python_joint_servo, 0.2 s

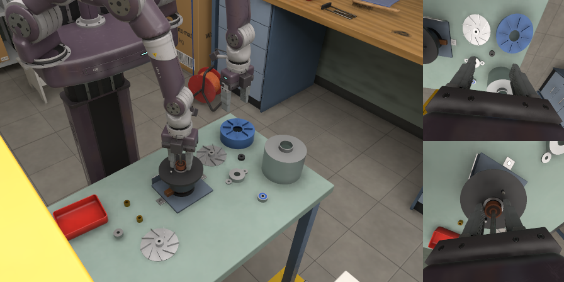R joints -32 48 36 81 -1 15 83, 389 12 113, 0 -1 -100, 77 63 -1, 38. L joints 11 25 34 111 1 10 -12, 357 249 211, 0 0 -100, -1 100 0, 68. Torso joints 877. Base. Camera 1041 -425 886, -57 49 -66, 64 77 2
right.servo_j([-0.551, 0.841, 0.623, 1.412, -0.020, 0.269, 1.457])
right.gripper.move(0.038)
left.servo_j([0.199, 0.442, 0.586, 1.942, 0.010, 0.174, -0.201])
left.gripper.move(0.068)
torso.move(0.877)
base.move(0.000, 0.000, 0.000)

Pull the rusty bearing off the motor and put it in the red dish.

right.servo_j([-0.552, 0.843, 0.620, 1.409, -0.020, 0.274, 1.458])
right.gripper.move(0.000)
left.servo_j([0.199, 0.443, 0.585, 1.941, 0.011, 0.176, -0.202])
